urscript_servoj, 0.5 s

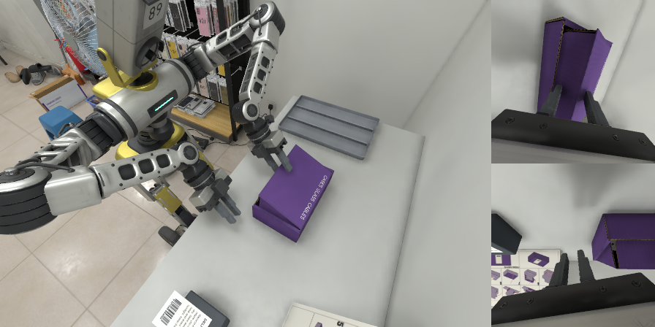R joints 125 37 -125 130 -121 68 89, 456 -142 125, 66 -4 -75, -13 98 -17, 18. L joints 124 22 -124 115 -110 59 8, 491 72 121, 61 -1 -79, 79 -2 61, 43. Torso joints 315. Base. Camera 658 -345 702, -37 50 -78, 84 54 -4
servoj([2.1798, 0.6531, -2.1743, 2.2719, -2.1056, 1.1787, 1.5560]) # right
rq_move(213) # right
servoj([2.1656, 0.3912, -2.1652, 2.0116, -1.9242, 1.0364, 0.1460]) # left
rq_move(156) # left
set_torso([0.315])
set_base([0.000, 0.000, 0.0000])

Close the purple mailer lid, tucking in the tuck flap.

servoj([2.2010, 1.1462, -2.1531, 2.4278, -2.1950, 1.2159, 0.6127]) # right
rq_move(202) # right
servoj([2.1595, 0.3797, -2.1842, 2.0114, -1.8703, 1.0111, 0.1262]) # left
rq_move(116) # left
set_base([0.000, 0.000, 0.0002])
